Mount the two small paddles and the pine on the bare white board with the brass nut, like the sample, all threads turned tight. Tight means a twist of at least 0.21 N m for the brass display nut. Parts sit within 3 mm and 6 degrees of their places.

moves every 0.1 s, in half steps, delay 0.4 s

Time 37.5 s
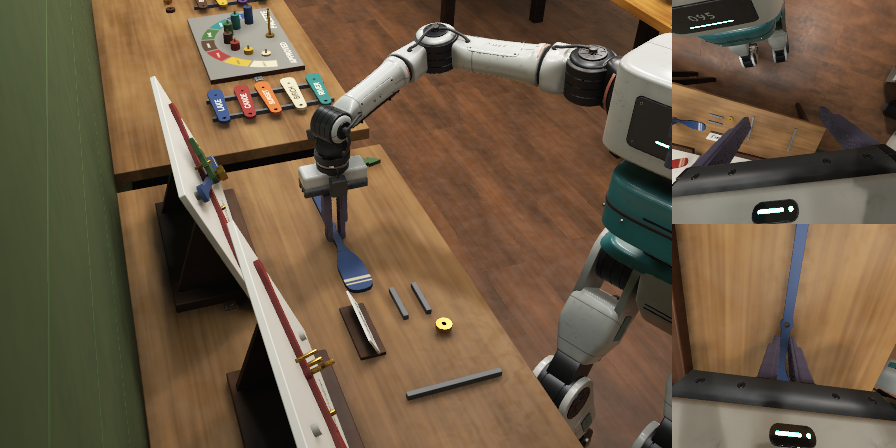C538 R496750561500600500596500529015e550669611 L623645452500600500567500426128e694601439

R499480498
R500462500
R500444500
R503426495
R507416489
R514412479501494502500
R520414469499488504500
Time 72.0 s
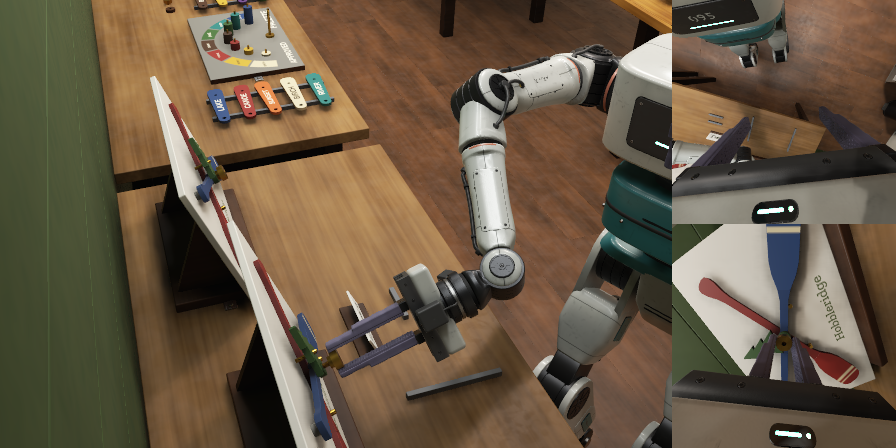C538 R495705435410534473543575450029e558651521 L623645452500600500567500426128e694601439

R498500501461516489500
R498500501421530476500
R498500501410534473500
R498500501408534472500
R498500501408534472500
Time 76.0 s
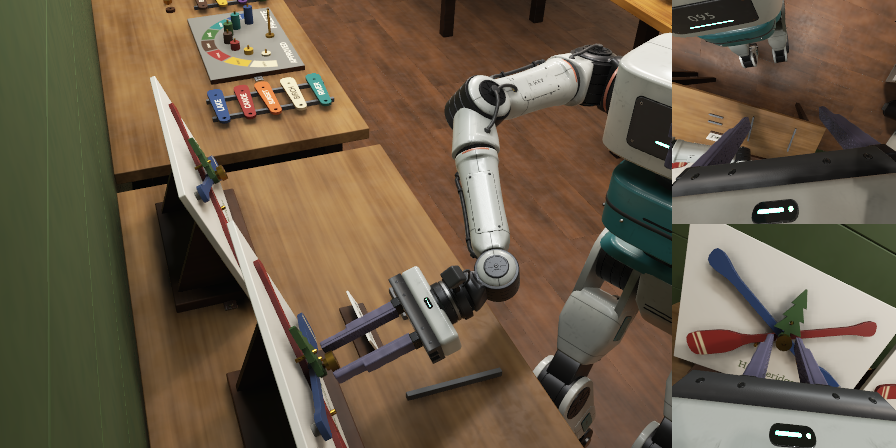C538 R494706434410534472459458581039e557653522 L623645452500600500567500426128e694601439

R500498500597464529500e499502503
R500500500597464529500e500502500
R498502501597462531500e500500500
R500500500597462531500e500500500
R500500500599464528500e502500499
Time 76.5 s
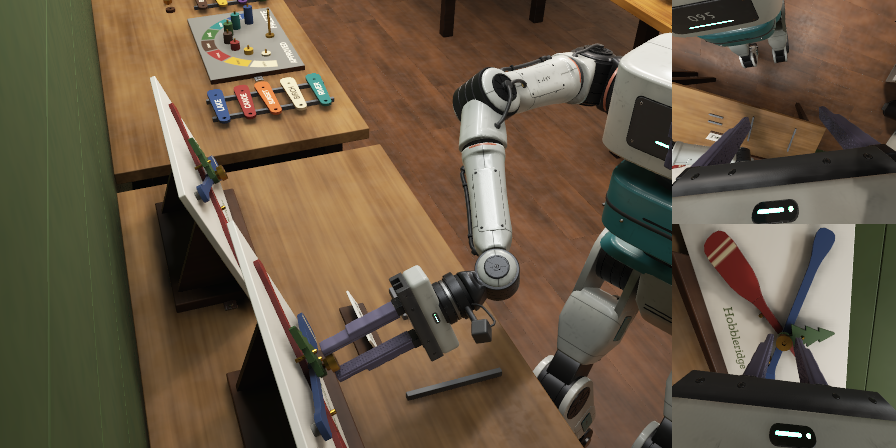C538 R494705434410534472465406497039e559650521 L623645452500600500567500426128e694601439

R500500500599464528500e501502497
R502498499597462531500e498502501
R500500500597462531500e502496499
R500500500597464529500e503498497
R500498500597464529500e498504501
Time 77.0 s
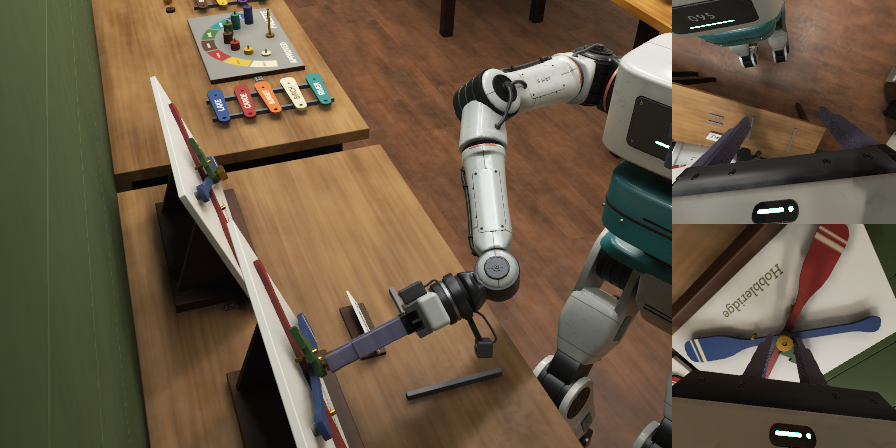C538 R494706435410535473505447415039e559650521 L623645452500600500567500426128e694601439

R500500500599464528500e500502500
R500502500599464530500e503500497
R500500500597462531500e498502501
R500500500597462529500
R500500500597464529500e502498499
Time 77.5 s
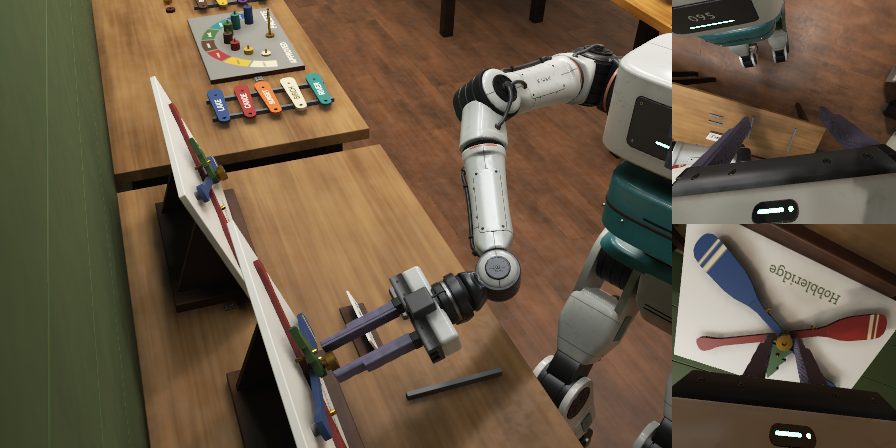C538 R494706435410534473540541418039e559650521 L623645452500600500567500426128e694601439

R501498497592466528461
R498502501569474520500
R497500499542484514500
R498502501521494506500
hold
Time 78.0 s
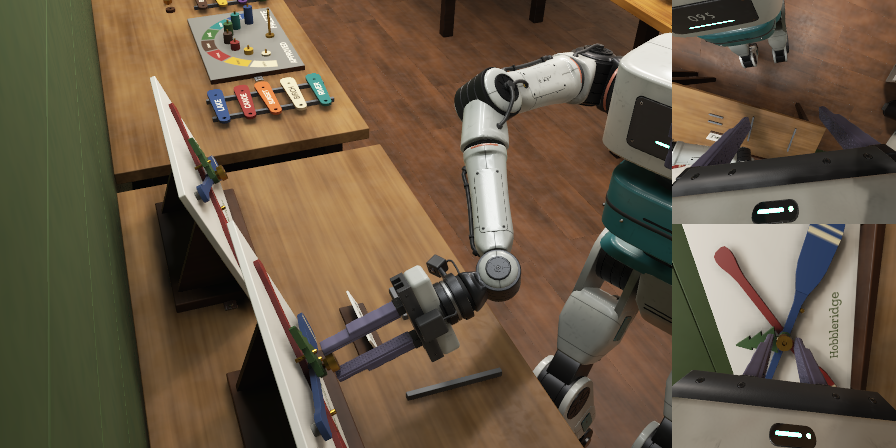C538 R494706435410534473535594500039e560649520 L623645452500600500567500426128e694601439

hold
hold
hold
hold
R498500501459516488500
R498500501417532475500
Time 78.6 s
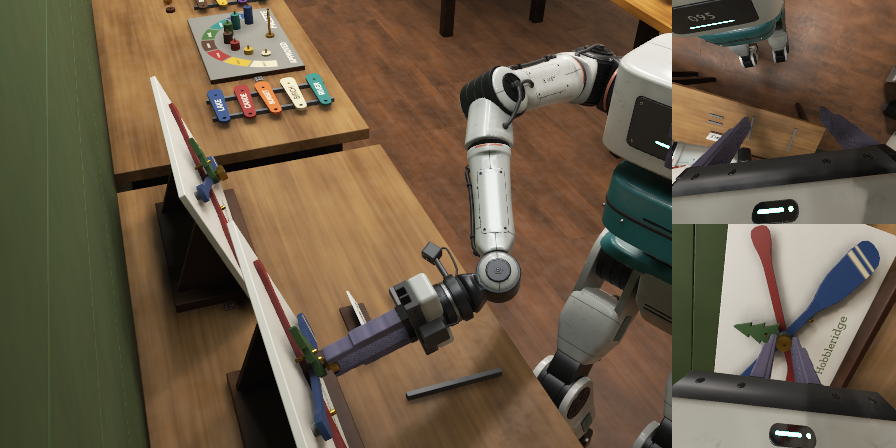C538 R494706434410534473528593521027e561648519 L623645452500600500567500426128e694601439

R498500501403538471500
R498500501401538472500
R498500501401536472500
R498500501403536471500
R500500500403538471500
R500500500401538470500
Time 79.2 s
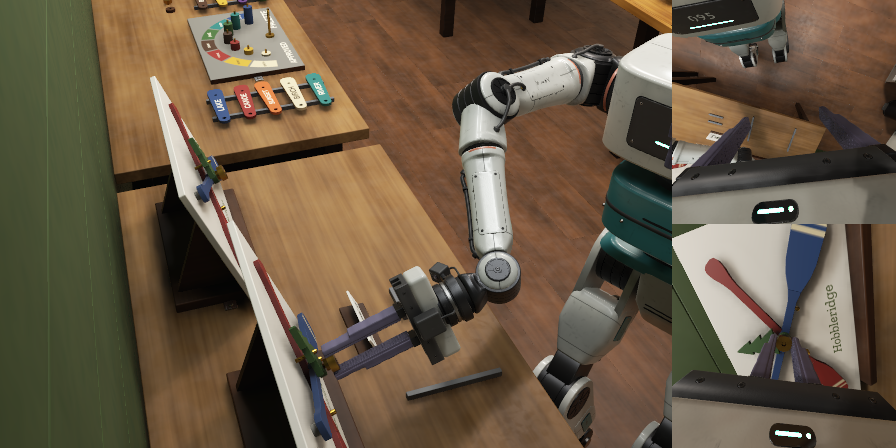C538 R494706434410534473543575450027e558653521 L623645452500600500567500426128e694601439

R500500500401536472500
R498500501403536471500e494514506
R500500500403536471500e499500503
R500500500401538472500e500504500
R500500500401538470500e499502503
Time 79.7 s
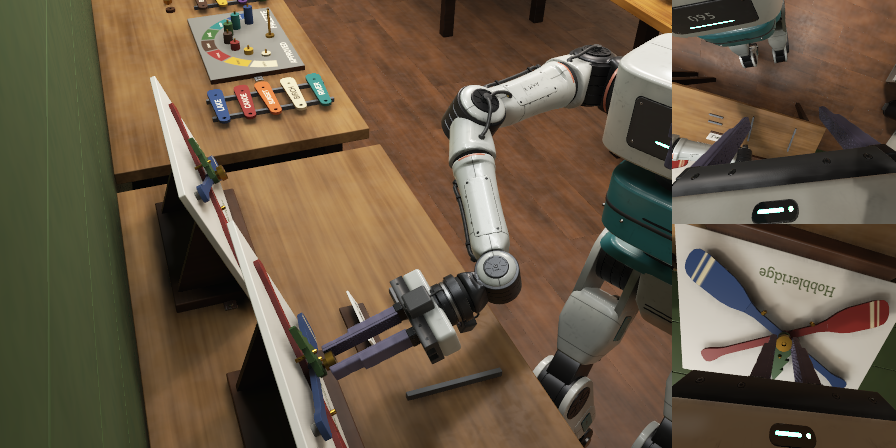C538 R494706434410534473524489404027e554661524 L623645452500600500567500426128e694601439

R500500500401536472500e499498503
R500500500403536471500e499498498
R500500500403536471500e500496500
R500500500401538472500e501500497
R500500500401538470500e499502503
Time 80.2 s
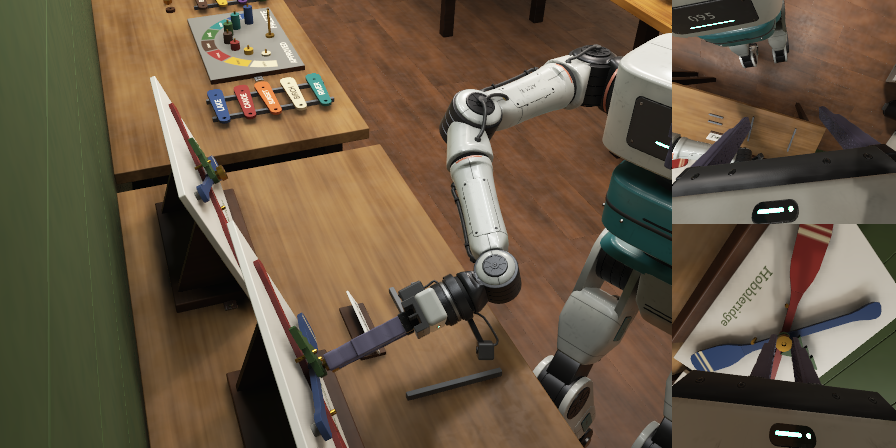C538 R494706434410534473485418445027e554661525 L623645452500600500567500426128e693601439

R500500500401536472500e499498503
R500500500403536471500e498504501
R500500500403536471500e498506501
R500500500401538472500e501500502
R500500500401538472500e502498499
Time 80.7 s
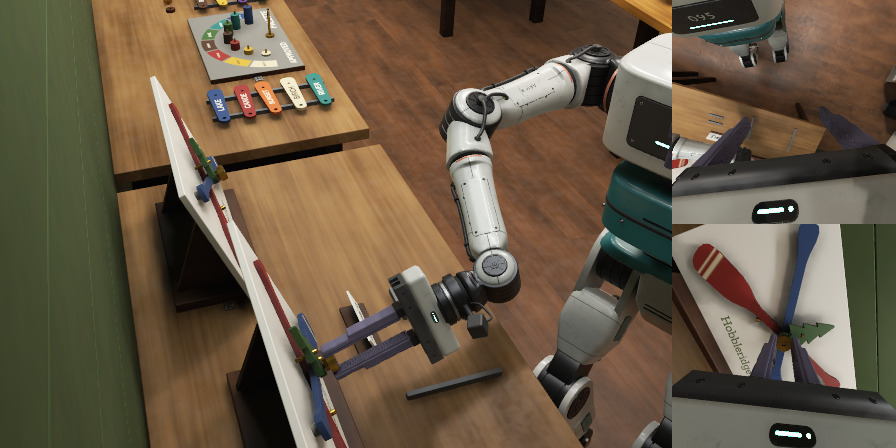C538 R494706434410534473457424549027e554661525 L623645452500600500567500426128e694601439

R500500500401536472500e499502498
R500500500401536472500e499502498
R500500500403538471500e502500499
R500500500403536471500e497508505
R500500500406536473512
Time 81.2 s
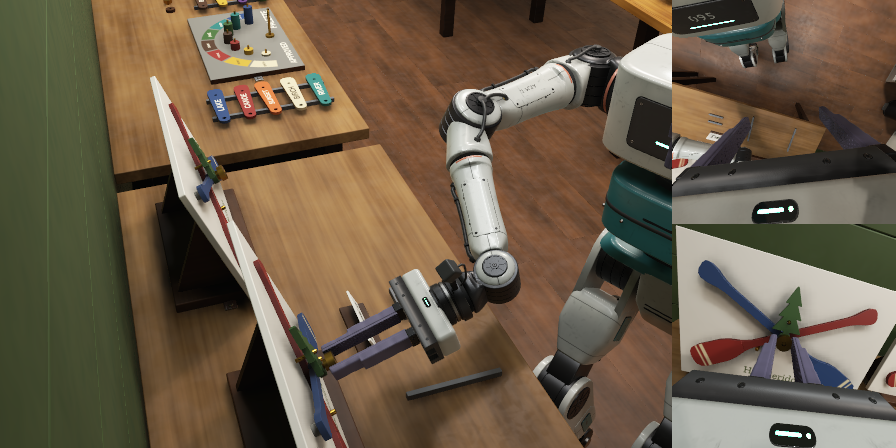C538 R494706434410534473474510596027e554662525 L623645452500600500567500426128e693601439

R500500500431526480500
R500500500465512490500
R500500500521492506500
R500500500574472521500
R502498499594464527500e509460489
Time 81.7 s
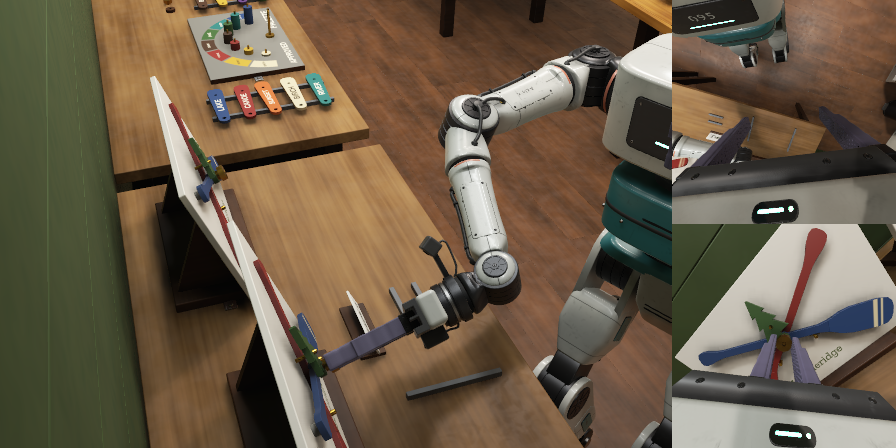C538 R494706434410533473513581557027e553665526 L623645452500600500567500426128e693601439

R500500500597464529500
R500500500599462528500
R500502500599462528500
R500500500597464529500
R502500499597464529500
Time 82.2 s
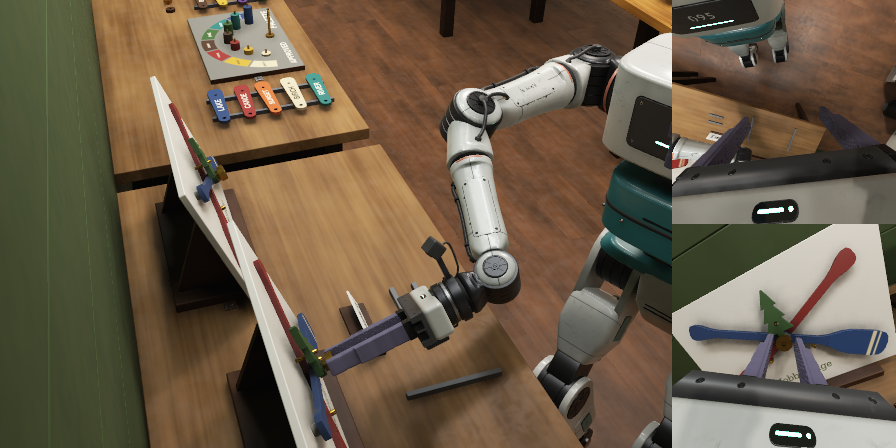C538 R494705434410533473485535592039e555659524 L623645452500600500567500426128e694600439

R500500500599464528500
R500500500599464528500
R500500500599464528500e506492498
R501500502599462528500e498500501
R499500503596462527500e497498503
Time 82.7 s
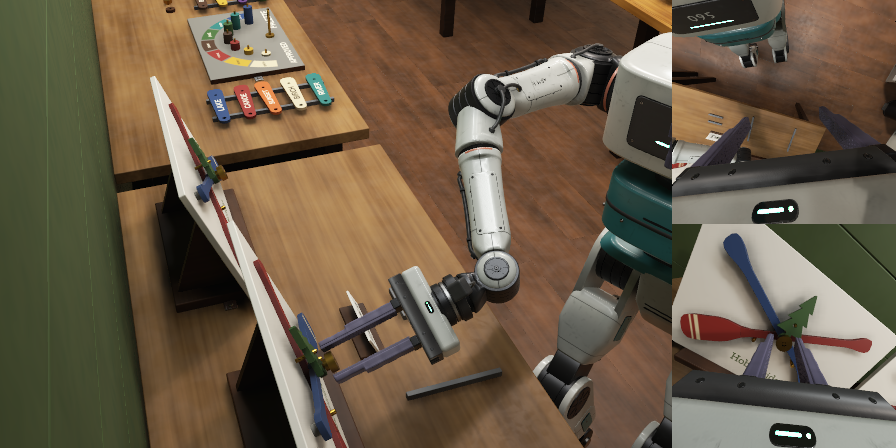C538 R494706434410534473458450576039e557653522 L623645452500600500567500426128e694600439

R500500500597464529500e500502500
R502500499599464528500e503500497
R500500500599464528500e500502500
R500498500597462529500e499500498
R500502500597462529500e500500500
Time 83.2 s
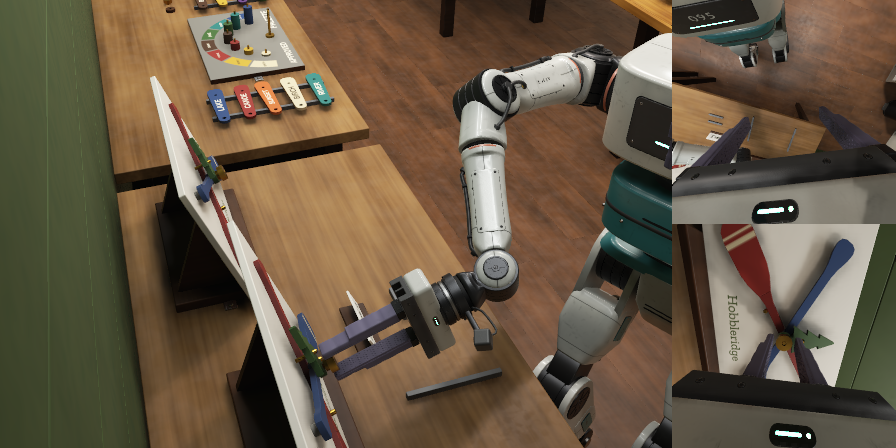C538 R494706435410534473472407477039e559651521 L623645452500600500567500426128e693601439

R499500498599462528500e499504498
R500500500599464528500e501502497
R501500502597464529500e501500497
R500500500597462529500e498502501
R498498501599462528500e499500498
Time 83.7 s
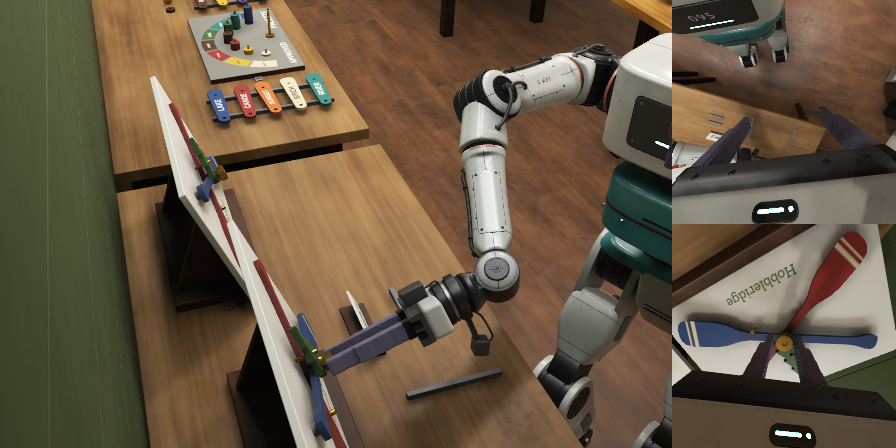C538 R494706434410534473514465408039e559651520 L623645452500600500567500426128e694601439

R500500500599464528500e501502497
R500500500597464531500e500504500
R500500500597462531500
R500500500599462528500
R501498497594466527461
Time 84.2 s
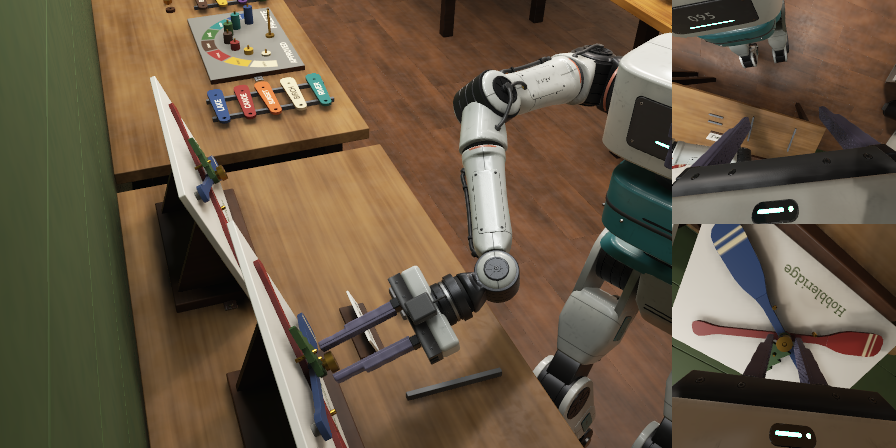C538 R494706435410534473541549424039e559651520 L623645452500600500567500426128e694601439

R500502500569474520500
R498500501541484510500
R498500501518494505500
hold
hold
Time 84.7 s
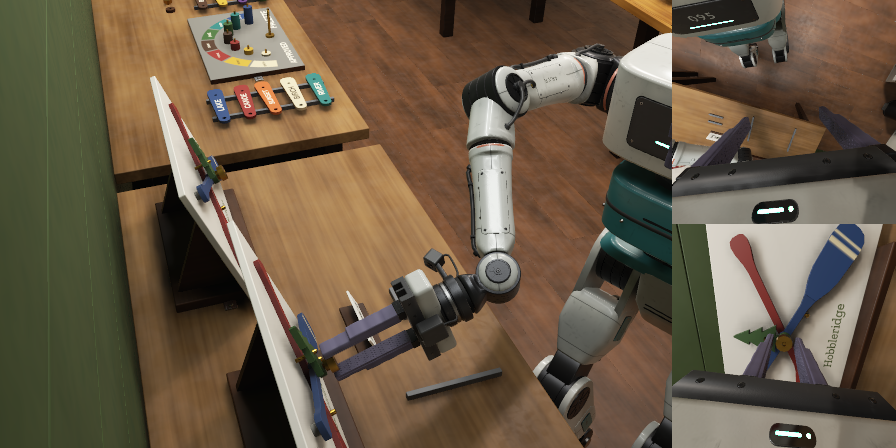C538 R494706434410533473531594512031e562647518 L623645452500600500567500426128e694601439

hold
R498500501500500500500
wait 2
R498500501459516488500
R498500501417532475500
R498500501403536471500e478526515
R498500501401538472500
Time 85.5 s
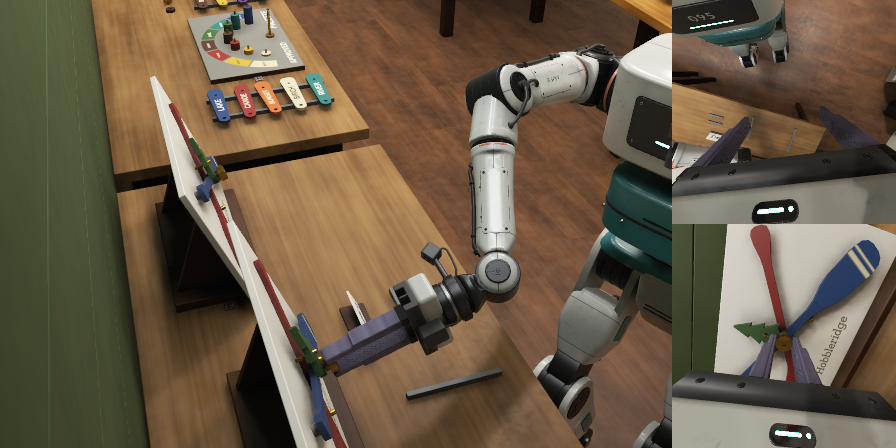C538 R494706434410534473529593521029e563647518 L623645452500600500567500426128e694601439

R498500501401538472500
R498500501401536472500
R498500501401536472500
R498500501403538469500
R498500501403538469500
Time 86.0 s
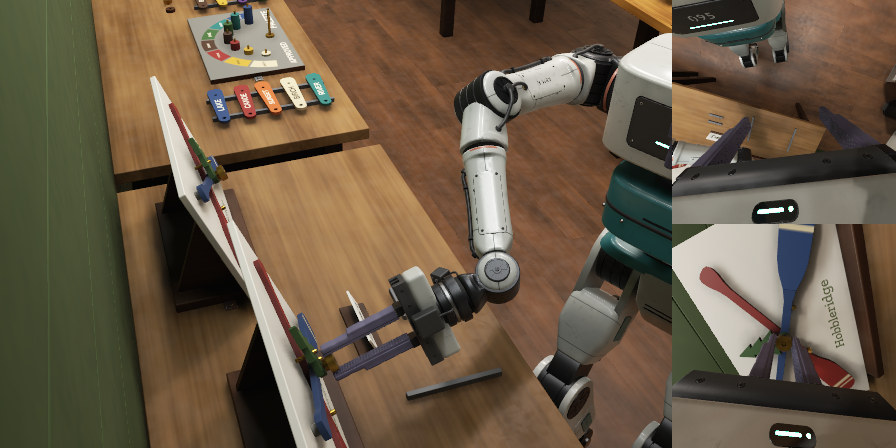C538 R494706434410534473543569442029e558653521 L623645452500600500567500426128e694601439

R498500501401536472500
R498500501401536472500e493516504
R500500500403538471500e500504500
R500500500403538471500e500504500
R500500500401538472500e500502500
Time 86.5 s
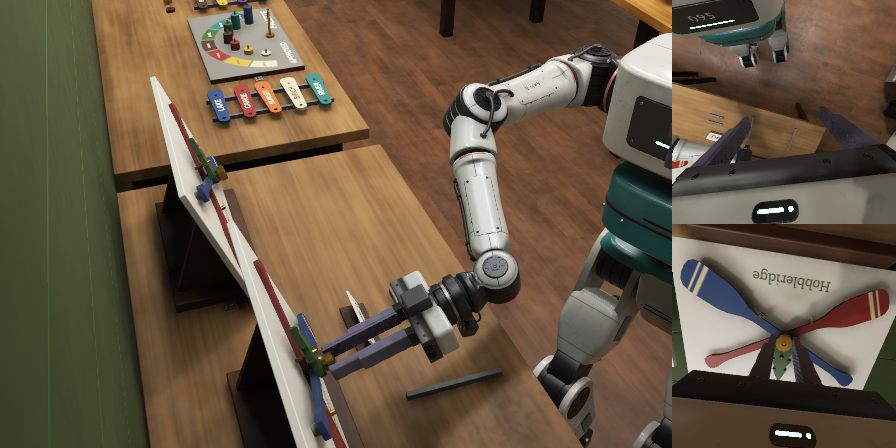C538 R494706434410534473520479404029e554661524 L623645452500600500567500426128e694601439

R500500500401538472500e501498502
R500500500403536471500e500496500
R500500500403536471500e499500498
R500500500401538472500e501498502
R500500500401538472500e501498502
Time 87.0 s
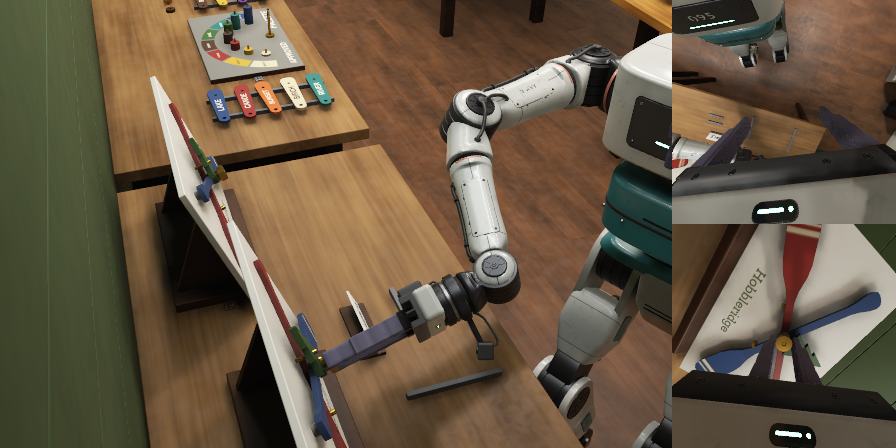C538 R494706434410534473477410462029e554661525 L623645452500600500567500426128e694601439

R500500500403536471500e498504501
R500500500401536472500e497508503
R500500500401538472500e501500502
R500500500403538471500e503496497
R500500500403538471500e501502502
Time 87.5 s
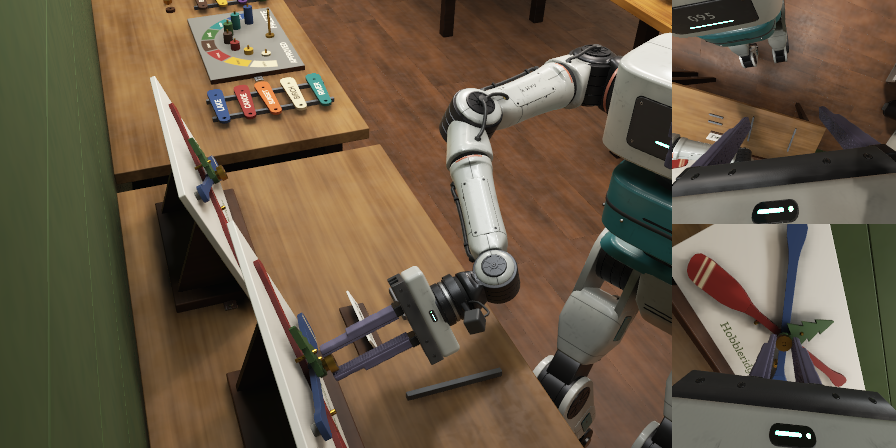C538 R494706434410534473456430557029e554661525 L623645452500600500567500426128e694601439

R500500500401538472500e501502502
R500500500401538472500e503496497
R500500500403536471500
R500500500408534472510
R500500500429526480500e496518508
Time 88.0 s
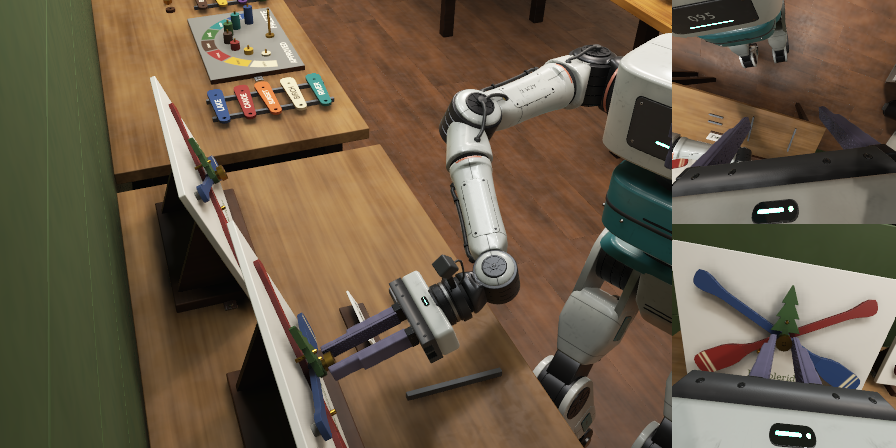C538 R494706434410534473478519596029e554662525 L623645452500600500567500426128e694601439

R500500500464514490500
R500500500523492506500
R500500500574472521500
R500498500594464527500
R500500500599462528500
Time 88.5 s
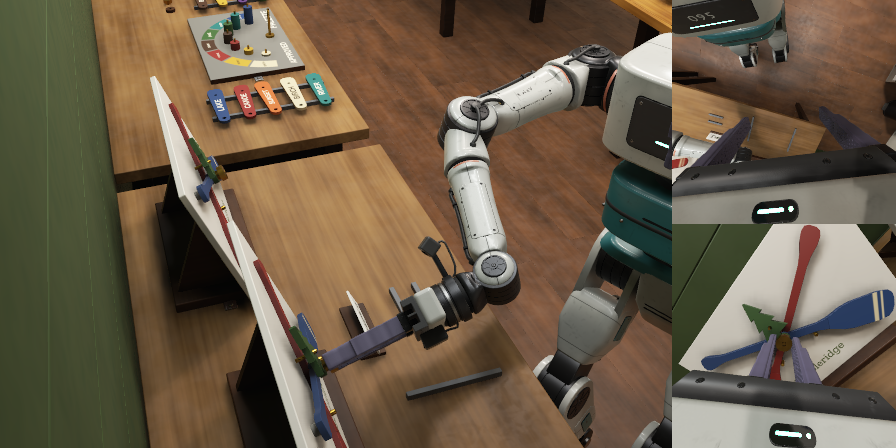C538 R494706434410533473514583554029e553665525 L623645452500600500567500426128e694601439

R502500499599462528500
R502500499597462529500e514464485
R500500500597464529500
R500500500599464528500
R500500500599464528500
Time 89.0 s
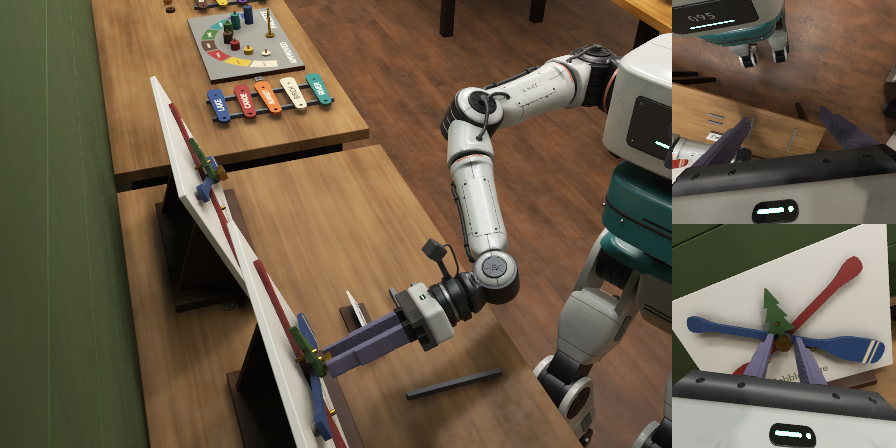C538 R494706434410534473481525595039e555658524 L623645452500600500567500426128e693601439

R500500500597464529500e509486495
R500500500596462527500e498498501
R500500500598462526500
R499500503599464528500e501500497
R500498500597464531500e497508503
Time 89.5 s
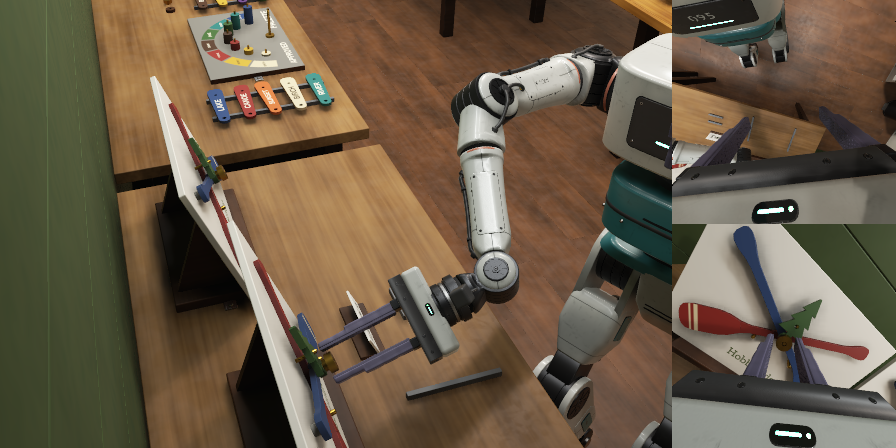C538 R494706434410534473457434562039e559651520 L623645452500600500567500426128e693601439

R500502500597462529500e498502501
R500500500599462528500e498502501
R500500500599464528500e500504500
R500502500597464529500e505496496
R500500500597462529500e501498497
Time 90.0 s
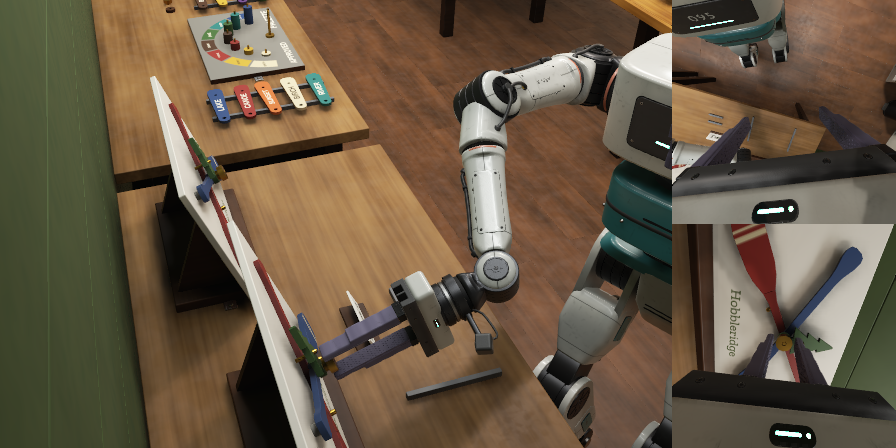C538 R494706434410534473475409468039e559651521 L623645452500600500567500426128e694601439

R500498500599462528500e501498497
R500500500599464528500e501502497
R500498500597464531500e498506501
R500500500597462531500e500500500
R500502500599462528500e501498497
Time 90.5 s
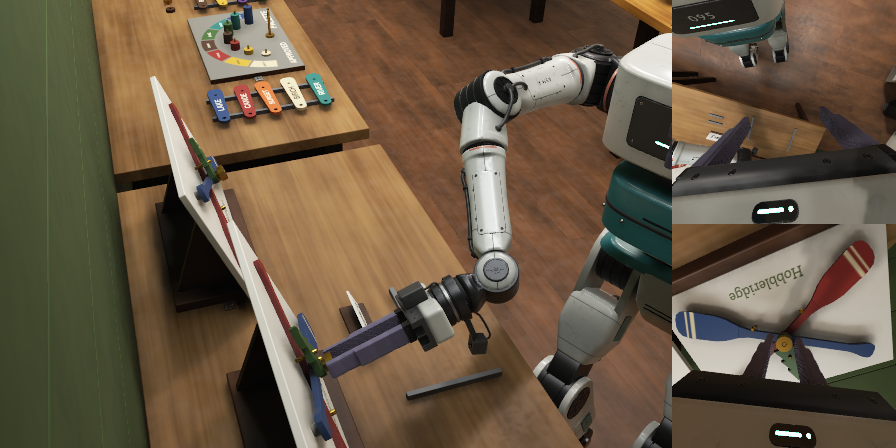C538 R494706434410534473518474405039e559651520 L623645452500600500567500426128e693601439

R500500500599464528500e499502503
R500500500597464529500
R500500500597464529500
R502498499592464528461
R500500500569474520500
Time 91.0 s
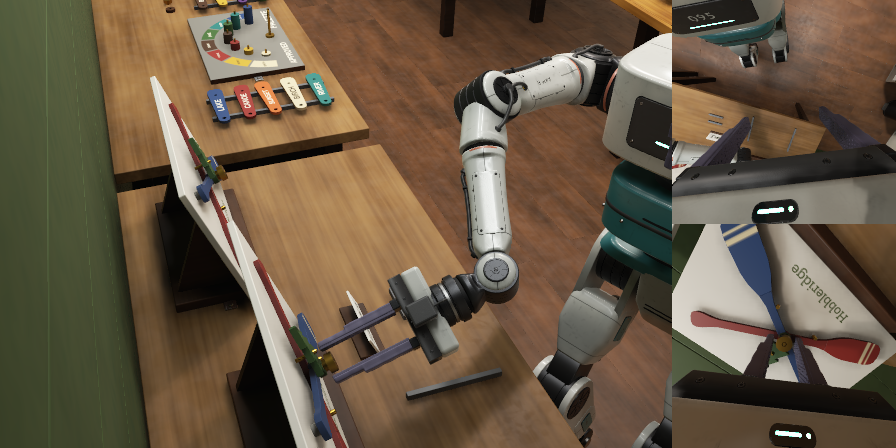C538 R494706434410534473543565437039e559651520 L623645452500600500567500426128e694601439

R498500501541486512500
R498502501520494504500
hold
R500500500500500500500
hold
